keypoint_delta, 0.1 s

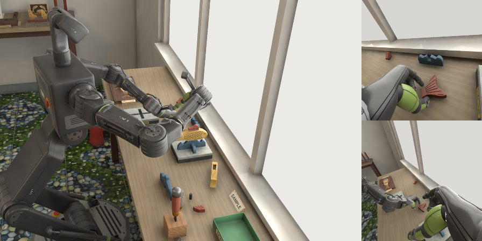R 38 807 1414, -60 71 36, 51 0 86, 61, tips 16 -4 124, 15 99 126, 6 44 74, -10 40 66, -21 39 60. L 21 1082 1617, 31 94 -13, -49 4 -87, 16, tips 15 -25 124, 16 -70 125, 6 -43 74, -10 -40 67, -21 -39 60. Base. Camera 1105, 2 54 84, 100 -4 0

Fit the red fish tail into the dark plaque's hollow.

R500500500497500496502500504t500500500i500501500m500500500r500500500l500500499 L500502499503499504499499496t500497500i499503500m500500500l500500500 B500500500
